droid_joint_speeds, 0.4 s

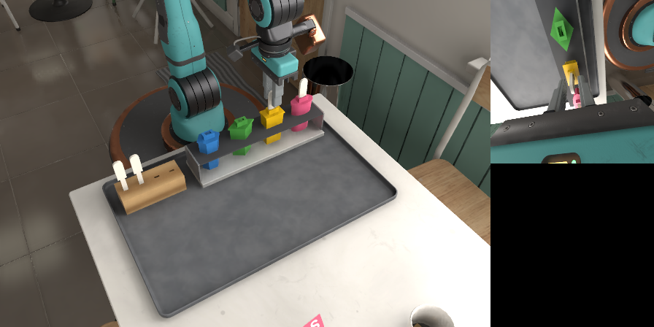R joints 2 -17 123 0 74 -87, 474 -12 148, 0 0 -100, -100 9 0, 22. Camera 1082 -497 770, -56 38 -73, 57 82 -2

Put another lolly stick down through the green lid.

[0.45, 0.01, -0.03, 0.00, 0.03, -0.45, 0.80]
